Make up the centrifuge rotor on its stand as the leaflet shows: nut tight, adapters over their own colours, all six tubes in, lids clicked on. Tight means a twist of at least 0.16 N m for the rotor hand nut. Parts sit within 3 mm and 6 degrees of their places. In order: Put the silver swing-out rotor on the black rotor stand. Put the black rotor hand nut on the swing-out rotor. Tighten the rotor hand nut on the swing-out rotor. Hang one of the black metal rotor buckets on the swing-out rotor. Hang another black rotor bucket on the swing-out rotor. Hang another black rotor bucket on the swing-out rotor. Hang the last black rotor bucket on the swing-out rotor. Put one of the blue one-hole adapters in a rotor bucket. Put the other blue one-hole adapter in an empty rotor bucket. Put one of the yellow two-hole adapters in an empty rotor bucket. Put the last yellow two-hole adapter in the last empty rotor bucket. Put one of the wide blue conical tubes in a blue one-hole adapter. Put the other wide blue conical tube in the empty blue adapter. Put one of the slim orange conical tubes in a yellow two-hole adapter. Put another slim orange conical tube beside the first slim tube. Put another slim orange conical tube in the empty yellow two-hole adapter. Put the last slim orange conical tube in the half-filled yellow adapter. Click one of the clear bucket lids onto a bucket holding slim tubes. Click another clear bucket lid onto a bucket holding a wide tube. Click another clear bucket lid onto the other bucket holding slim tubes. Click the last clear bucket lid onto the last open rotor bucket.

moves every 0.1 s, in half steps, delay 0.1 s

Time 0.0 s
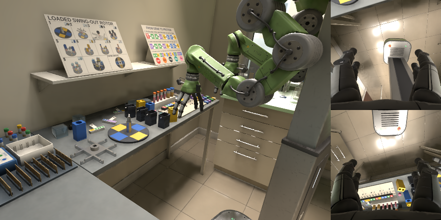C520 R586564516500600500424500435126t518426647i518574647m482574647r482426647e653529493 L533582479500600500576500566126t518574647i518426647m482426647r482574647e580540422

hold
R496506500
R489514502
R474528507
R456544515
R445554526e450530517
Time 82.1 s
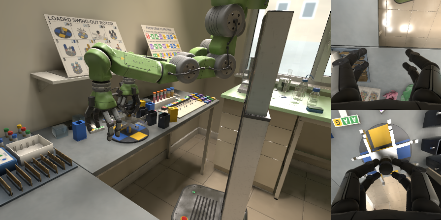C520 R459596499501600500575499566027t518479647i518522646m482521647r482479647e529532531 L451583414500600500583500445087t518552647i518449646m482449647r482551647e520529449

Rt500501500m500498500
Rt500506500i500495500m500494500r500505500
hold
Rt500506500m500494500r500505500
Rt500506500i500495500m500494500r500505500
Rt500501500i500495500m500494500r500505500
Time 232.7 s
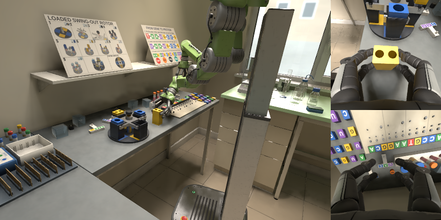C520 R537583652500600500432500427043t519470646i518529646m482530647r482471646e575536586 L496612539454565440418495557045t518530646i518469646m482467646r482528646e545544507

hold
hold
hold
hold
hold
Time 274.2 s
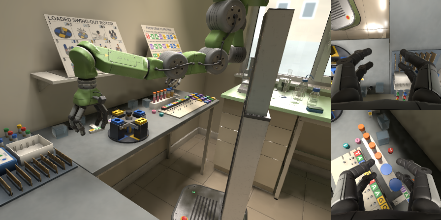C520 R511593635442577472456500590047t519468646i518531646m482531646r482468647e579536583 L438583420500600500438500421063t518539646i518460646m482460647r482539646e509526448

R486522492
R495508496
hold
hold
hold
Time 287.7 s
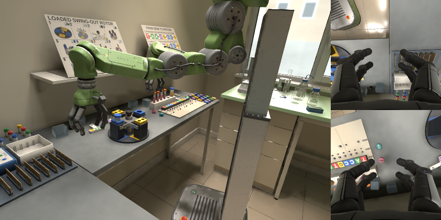C520 R491586577503600496435499424048t519468647i518532646m482532647r482469647e564532565 L438582419501600500438500421063t518539646i518460646m482460647r482539646e509525448

R551506601508474507500
R549506601
R549506601
R547504600
R547504600
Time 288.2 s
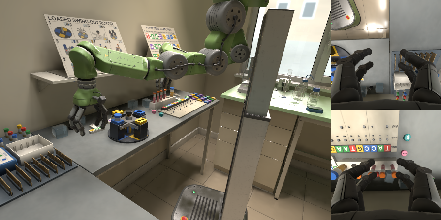C520 R503587604500600499444499417048t519468647i518532646m482532647r482469647e572536569 L438583419501600500438500421063t518539646i518460646m482460647r482539646e509525448

R547504600503500499500
R549504599
R549504599
R546504595
R542504590
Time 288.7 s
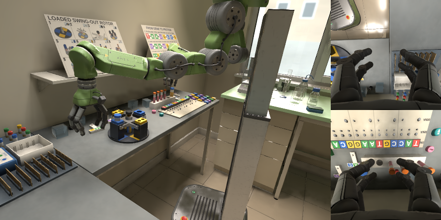C520 R516588630500600500444499417048t519468647i518532646m482532647r482469647e571537578 L438583419500600500438500421063t518539646i518460646m482460647r482539646e509525448

R537504577
R526502553
R517500533
hold
R503498503
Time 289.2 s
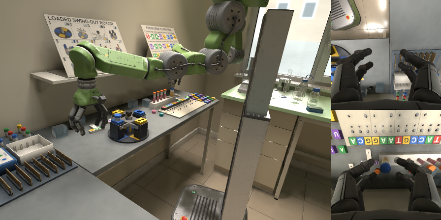C520 R522589643500600500444500417048t519468647i518532646m482532647r482469647e570536584 L438582420500600500438500421063t518539646i518460646m482460647r482539646e509525448

hold
hold
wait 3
R501500498
hold
hold
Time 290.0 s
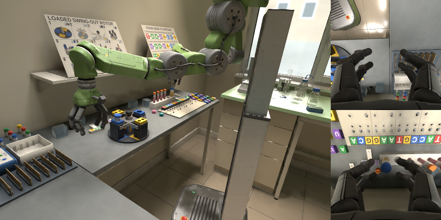C520 R521589643500600500444500417048t519468647i518532646m482532647r482469647e570537584 L438582420500600500438500421063t518539646i518460646m482460647r482539646e509525448

hold
R502508501e500494500 Le498490499
R502520501
R502534501
R504540500
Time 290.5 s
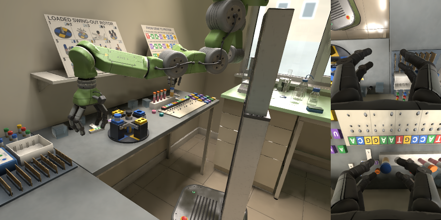C520 R521592643500600500444500417048t519468647i518532646m482532647r482469647e570537584 L438583419501600500438500421063t518539646i518460646m482460647r482539646e509524448

R503532499499498502500
R502520501
R502508501
hold
hold
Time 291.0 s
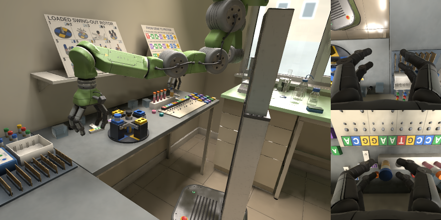C520 R521599643500600500444500417048t519468647i518532646m482532647r482469647e571539583 L438583420500600500438500421063t518539646i518460646m482460647r482539646e509524448

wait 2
Rt500506500i500495500m500494500r500505500
Rt500511500i500490500m500490500
Rt500505500i500490500m500495500r500505500
Rt500505500i500495500m500495500r500505500
Ri500497500m500497500r500505500
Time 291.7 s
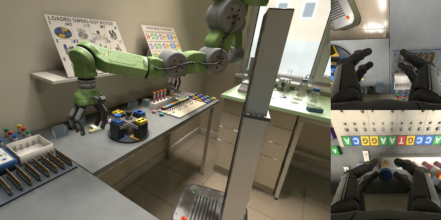C520 R521599643500600500444500417032t519475647i518524646m482525647r482473647e571539583 L438583419500600500438500421063t518539646i518460646m482460647r482539646e509524448

Rt500504499i500497499m500496499r500504499
Rt500507498i500489497m500489497r500510497
Rt500512495i500482493m500481493r500518493
Rt500512495i500483493m500479492r500520492
Rt500495502i500508503m500499500r500502500
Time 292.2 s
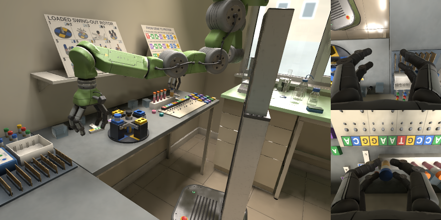C520 R521599643500600500444500417008t519486643i518510642m482522646r482477646e571539583 L438583420500600500438500421063t518539646i518460646m482460647r482539646e509524448

Rm500499501r500502501
hold
Rr500504500
Rm500496500
R502494501r500505499
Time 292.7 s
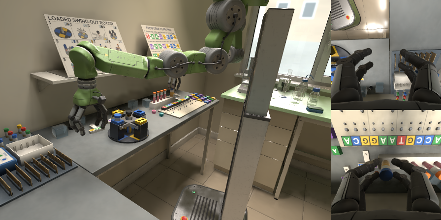C520 R521599643500600500444500417026t519479646i518521647m482524647r482476647e571539583 L438583419500600500438500421063t518539646i518460646m482460647r482539646e509524448

R502486501m500495499
R503478499r500505499
R503472497m500494498r500505499
R501470498r500506499
R501470496m500494498
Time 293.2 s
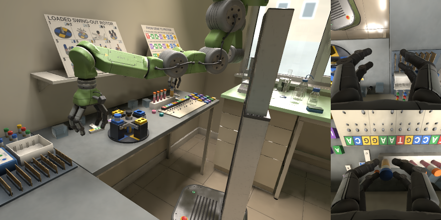C520 R521594642500600500444500417026t519479646i518521647m482524647r482476647e571537583 L438582420501600500438500421063t518539646i518460646m482460647r482539646e509524448

R501470496m500494498
R500470496m500493498r500507498
R499466491m500493498
R499458487r500508498
R496446471500502500500
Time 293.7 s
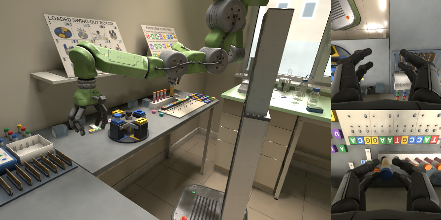C520 R521585641499600500444500417026t519479646i518521647m482523647r482476647e571533582 L438583420501600500438500421063t518539646i518460646m482460647r482539646e509524448

R492434450500504500500m500492497r500509497
R483432427
R476444413498502499500e503482469 Le498498499
R468458406r500509497e499494470
R460468405498502499500m500491497e494500476 Le498496499
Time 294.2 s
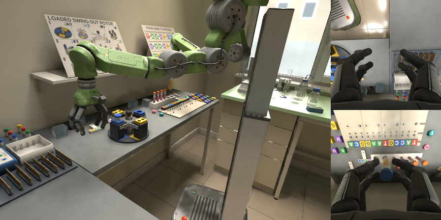C520 R516569623499600501443500418027t519479646i518521647m482524647r482477647e573528574 L438583419501600500438500421063t518539646i518460646m482460647r482539646e509524448

R454476405r500509497e490496477
R451484406m500490497e486494480
R452490404r500510497e484490481 Le498504499
R452494402m500490498e481494482
R455494401m500489498e479496483
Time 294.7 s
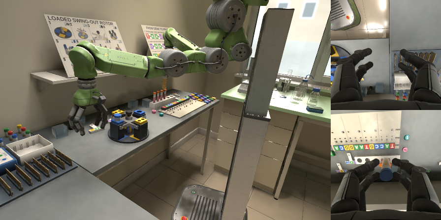C520 R503565598500600501442501419027t519479646i518522647m482523646r482477647e570526568 L438583420501600500438500421063t518539646i518460646m482460647r482539646e509524448

R457494402e477496482
R459496400r500511497e476492480
R462498399m500488497e474492479
R464498400e470494478
R466500401497498501500e469496475
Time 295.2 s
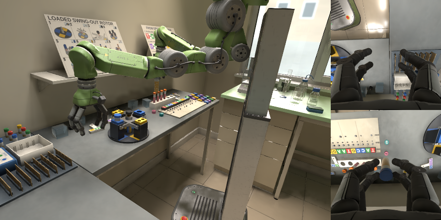C520 R491564571500600501442501419027t519479646i518522647m482523647r482477647e563525562 L438583419501600500438500421063t518539646i518460646m482460647r482539646e509524448

R466502399m500488496r500512497e468494472
R469504398e467494470
R471506398m500487496e466492467
R473508399
R474510397r500513496
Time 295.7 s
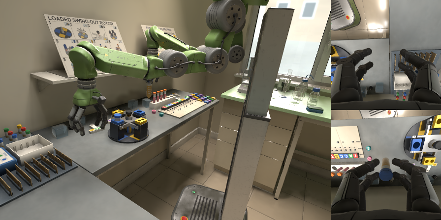C520 R481565543501600501443501418027t519479646i518522647m482523647r482477647e554522553 L438583419500600500438500421063t518539646i518460646m482460647r482539646e509524448

R475514398499498502500
R478516403m500487496
R482514414r500514496
R487510435
R493508458
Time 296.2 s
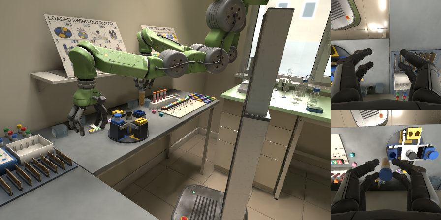C520 R475569517501600501443501418027t519479646i518522647m482523647r482477647e545520543 L438583419501600500438500421063t518539646i518460646m482460647r482539646e509524448

R497504480497500501500m500486496r500514496
Rr500515495
R502498501
Rm500486495
hold
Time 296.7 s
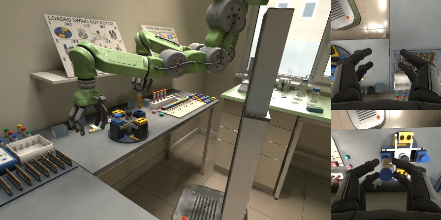C520 R474570513500600500443500418027t519479646i518522647m482523647r482477647e544520542 L438583419500600500438500421063t518539646i518460646m482460647r482539646e509524448

Rm500485495r500515495
Rr500516495
hold
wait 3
R503498503m500484495r500517495
R505496504
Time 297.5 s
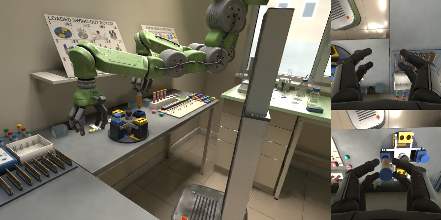C520 R474570513500600500443500418027t519479646i518522647m482523647r482477647e545520542 L438583419501600500438500421063t518539646i518460646m482460647r482539646e509524448

hold
hold
Rr500517494
R502502501
R503512503r500518494
R505522504499500502500
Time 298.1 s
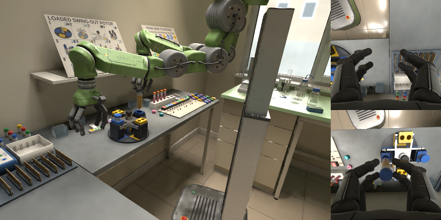C520 R474571513500600500443500418027t519479646i518522647m482523647r482477647e545521542 L438583419501600500438500421063t518539646i518460646m482460647r482539646e509524448

R505532504m500483494
R506538502
R504550501
R502562501e500536500 Le496498499
R502564501
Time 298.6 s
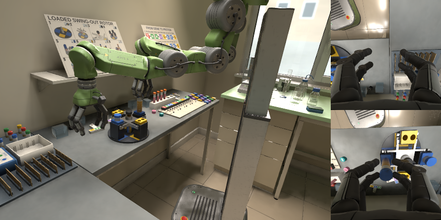C520 R474582513500600500443500418027t519479646i518522647m482523647r482477647e546528542 L438583419500600500438500421063t518539646i518460646m482460647r482539646e509524448

R504560501m500482494
R504544501r500519493
R504530501
R504512501
hold
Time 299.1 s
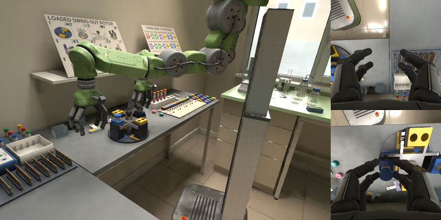C520 R474595513500600500443499418027t519479646i518522647m482523647r482478647e546533543 L438583419501600500438500421063t518539646i518460646m482460647r482539646e509524448

hold
Rm500481494
Rr500519493
Rt500497500i500503500m500484494r500516494 L504498500
Rt500493500i500507500m500489495r500512495 L512498492
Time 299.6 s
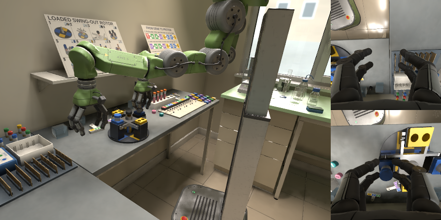C520 R474595513499600500443499418027t519479646i518522647m482523647r482478647e547533543 L438583419501600500438500421063t518539646i518460646m482460647r482539646e509524448

Rt500493500m500490495r500510495 L523498479
Rm500491496r500509495 L542496458
Rm500492496r500508496 L557496441
Rm500493497r500507497 L566498431
R502496501r500506498 L568498430
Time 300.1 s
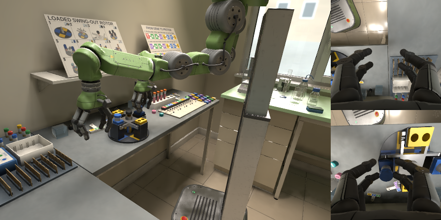C520 R474595513499600500443499418041t519471646i518528647m482524645r482477645e547533543 L447582409500600500438500421063t518539646i518460646m482460647r482539646e516526445

R502484501m500494499r500505499 L561498438
R503470503m500495499r500504499 L550500449
R504456512501502503500m500496500r500503500 L535498466
R507452526503506503500m500497500r500502500 L523498481
R512464558506510507500m500498500r500502500 L512496492
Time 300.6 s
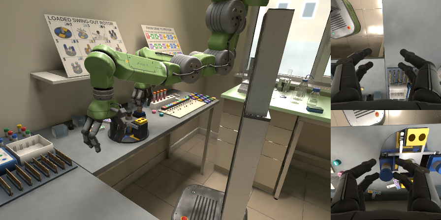C520 R474588515498600500442499418041t519471646i518528647m482524645r482476645e548530544 L460583395500600500438500421063t518539646i518460646m482460647r482539646e522527441

R517484588507514509500m500499500r500501500e518502515 Le497508497
R519496606509518510500m500500501r500496501
R519500611510520513500m500501500r500494501
R520502609512520513500m500504501
R518502608515520512500m500505501
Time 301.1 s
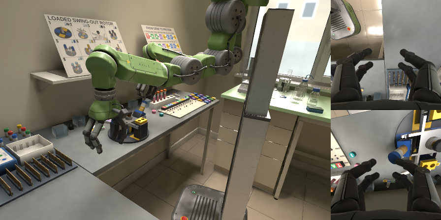C520 R478585540489599508431499428041t519471646i518529647m482524646r482474646e560534554 L460582394500600500438500421063t518539646i518460646m482460647r482539646e521528441

R518502608515520510500
R518504608517522511500
R518504608517522511500m500501500
R518502608515520510500
R518502608513520510500
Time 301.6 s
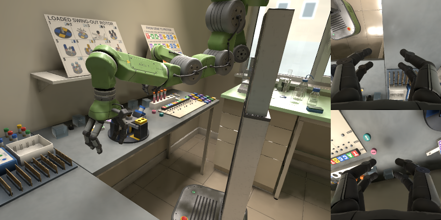C520 R482585569483595524418500442041t519471646i518529647m482528647r482472646e570539559 L460582394501600500438500421063t518539646i518460646m482460647r482539646e521528441

R519502606514518508500
R516502596512516507500
R513502582510512506500
R511502560509508504500
R507502537
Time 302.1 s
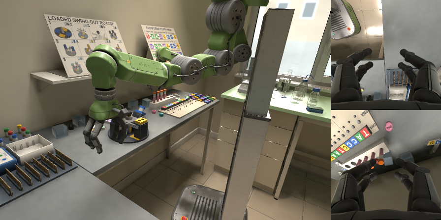C520 R486586595481591536411500455041t519471646i518529647m482529647r482472646e574541562 L460582394500600500438500421063t518539646i518460646m482460647r482539646e521528440

R504500517502502501500
hold
hold
R502498501
hold
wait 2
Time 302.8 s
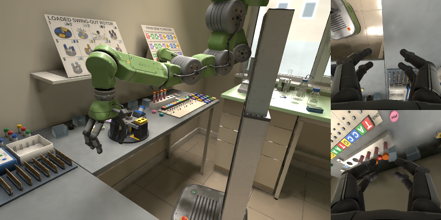C520 R487586598482591538410500456041t519471646i518529647m482529647r482472646e573541563 L460582394501600500438500421063t518539646i518460646m482460647r482539646e521528441

hold
hold
R503500499
hold
R502500501
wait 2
R502510507t500502500i500497500m500497500r500502501
R499520513i500496499m500496499r500503500
R495532517t500508498i500488497m500488497r500511498
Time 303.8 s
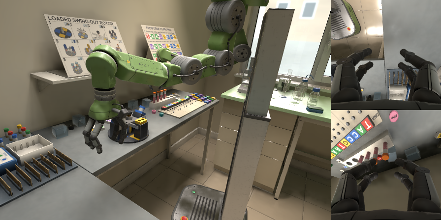C520 R486588599482591538410500456039t519472646i518528647m482528647r482472647e573542563 L460582394500600500438500421063t518539646i518460646m482460647r482539646e521528441

R495538519t500501500i500498500m500498500r500502500
R496534516t500506499i500491498m500491498r500509498
R498520510t500498501i500504501m500504501r500496501
R500508504501500503500m500504501
Ri500505502
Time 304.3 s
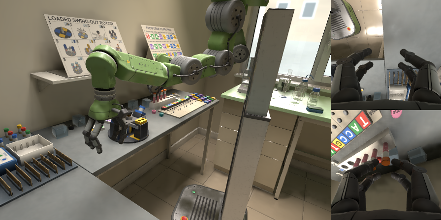C520 R485596602482591538410500456028t519477646i518521645m482521645r482479646e572544564 L460582394501600500438500421063t518539646i518460646m482460647r482539646e521528441

hold
hold
hold
Rt500502500i500497500m500497500r500502500
Rt500508500i500494500m500492500r500508500
Rt500510500m500490500r500510500
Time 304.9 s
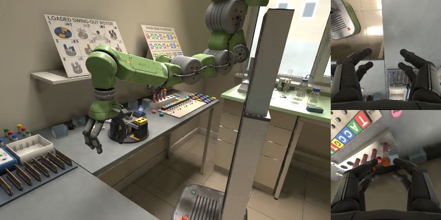C520 R485596602481590538410500456029t519477646i518523647m482523647r482477646e572544564 L460582394501600500438500421063t518539646i518460646m482460647r482539646e521528441

Rt500505500i500494500m500495500r500504500
Rt500504500i500494500m500496500r500505500
Rt500503499i500493498m500494498r500505498
Rt500509496i500487494m500487495r500513495
Rt500512495i500483492m500484493r500516493
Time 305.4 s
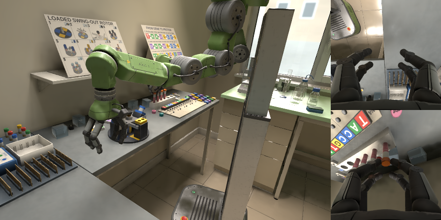C520 R485596602481590538410500456016t519484646i518516646m482512645r482488645e572544564 L460582394500600500438500421063t518539646i518460646m482460647r482539646e521528441

Rt500512495
Rt500512495i500483493r500508497
Rm500493497
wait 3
R502496501
R502484501
R504472501
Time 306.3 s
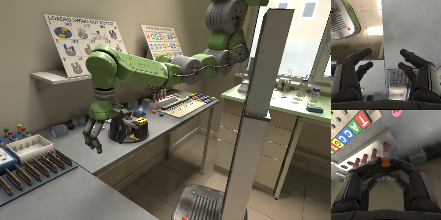C520 R485594602481590538410500456015t519485646i518516646m482506643r482494642e572544564 L460582394501600500438500421063t518539646i518460646m482460647r482539646e521528441

R504462501
R504456501
R508452497
R514454491
R530460479
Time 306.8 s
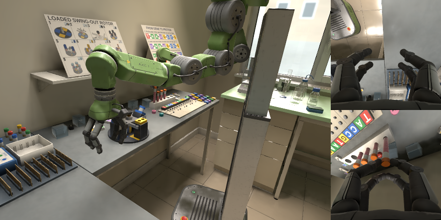C520 R486583601481590538410499456015t519485646i518516646m482506643r482494642e573541563 L460582394501600500438500421063t518539646i518460646m482460647r482539646e521528441

R539468461t500513495m500492497r500508497
R532474435t500514495i500482493m500491496r500508496
R516478410
R499482399
R489484397499502497500t500512495i500483493m500493496r500506497
